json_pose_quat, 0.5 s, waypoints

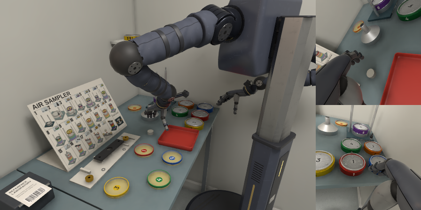R 212 -142 87, 12 37 -92, 99 -2 12, 96, tips 15 -12 123, 21 106 124, 4 106 125, -13 107 122, -28 104 102. L 299 278 87, -1 1 -100, -98 20 1, 96, tips 15 30 112, 21 -124 112, 4 -124 113, -12 -125 109, -29 -121 88. Camera -404 827 572, 73 -56 -40, -61 -79 -1
{"right": {"position": [0.212, -0.142, 0.087], "rotation": [0.091, -0.693, -0.693, -0.176], "gripper": 0.096, "thumb": [0.015, -0.012, 0.123], "index": [0.021, 0.106, 0.124], "middle": [0.004, 0.106, 0.125], "ring": [-0.013, 0.107, 0.122], "little": [-0.028, 0.104, 0.102]}, "left": {"position": [0.299, 0.278, 0.087], "rotation": [0.000, 0.632, -0.775, -0.008], "gripper": 0.096, "thumb": [0.015, 0.030, 0.112], "index": [0.021, -0.124, 0.112], "middle": [0.004, -0.124, 0.113], "ring": [-0.012, -0.125, 0.109], "little": [-0.029, -0.121, 0.088]}}

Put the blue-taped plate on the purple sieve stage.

{"right": {"position": [0.213, -0.142, 0.087], "rotation": [0.091, -0.694, -0.692, -0.176]}, "left": {"position": [0.138, 0.335, 0.069], "rotation": [0.001, 0.591, -0.807, -0.001], "thumb": [0.014, 0.029, 0.112], "ring": [-0.012, -0.125, 0.110]}}
